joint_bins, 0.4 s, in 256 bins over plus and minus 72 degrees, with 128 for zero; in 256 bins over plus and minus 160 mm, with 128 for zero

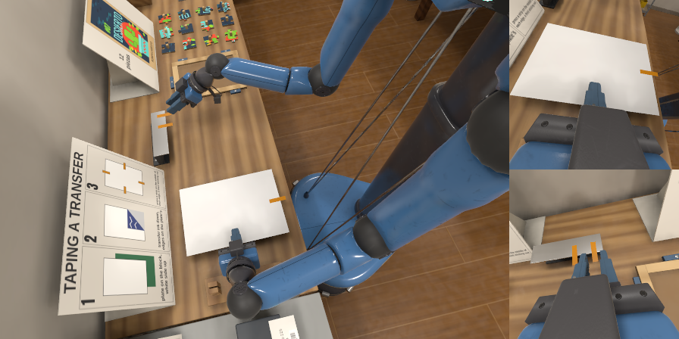R joints 18 5 96 21 -51 -25, 630 -333 95, 81 2 -59, 3 -100 0, 24. L joints 14 9 86 54 -103 -93, 485 135 61, 3 -81 -59, -100 -4 0, 0. Torso joints 692. Base. Camera 428 371 883, -3 -46 -89, -98 18 -6

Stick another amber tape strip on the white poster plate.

128 128 128 128 128 128 65 128 128 136 130 123 135 1 128 128 128 128
